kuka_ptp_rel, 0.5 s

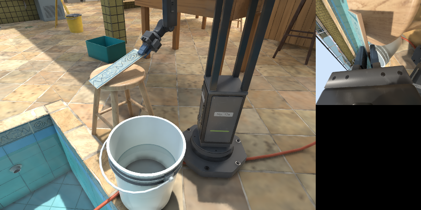R joints 35 96 88 -75 -51 -95, 399 -130 548, 57 52 -64, -47 -43 -77, 13. Camera 268 822 885, 5 -82 -56, -100 -5 0

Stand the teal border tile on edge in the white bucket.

PTP_REL {A1 -9.12, A2 -21.52, A3 17.80, A4 5.38, A5 11.49, A6 5.33}
GRIP(0.1)
